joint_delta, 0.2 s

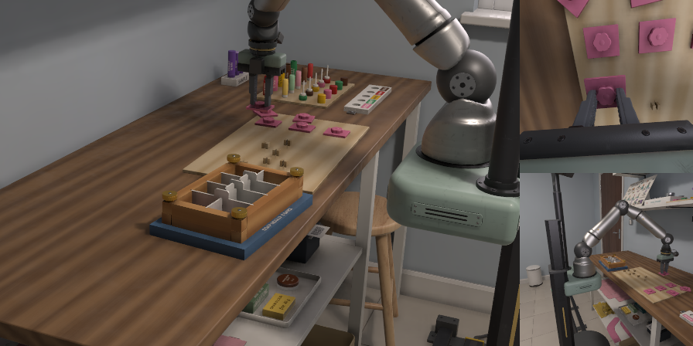R joints -2 42 -31 95 26 50 49, 558 -191 89, 0 0 -100, -100 -3 0, 27. Torso joints 504. Base. Camera -174 1616 639, 35 -87 -36, -92 -39 4

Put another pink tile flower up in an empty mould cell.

R447439476532472527544473
